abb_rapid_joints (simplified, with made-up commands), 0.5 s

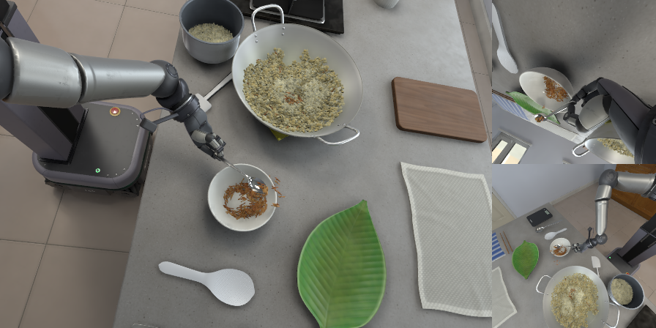R joints 108 46 37 106 26 64 131, 571 -298 96, 81 -58 3, 9 7 -99, 0, tips 14 32 90, 16 42 91, 5 38 52, -8 37 47. Torso joints 818. Camera 548 -543 682, 11 37 -92, 98 9 15
MoveAbsJ [108.1,46.5,36.6,106.4,26.5,63.9,131.4], v10, fine, tool0;
g_MoveTo 0.0;
Set_thumb [14.4,31.8,90.2];
Set_index [16.2,42.0,91.3];
Set_middle [5.5,38.4,52.1];
Set_ring [-8.3,36.7,46.6];
Set_torso [817.7];

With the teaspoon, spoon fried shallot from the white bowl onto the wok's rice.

MoveAbsJ [95.2,54.8,54.8,106.5,22.0,68.4,120.2], v150, fine, tool0;
Set_thumb [16.3,39.7,85.5];
Set_index [17.6,34.9,87.1];
Set_ring [-8.3,36.2,47.0];
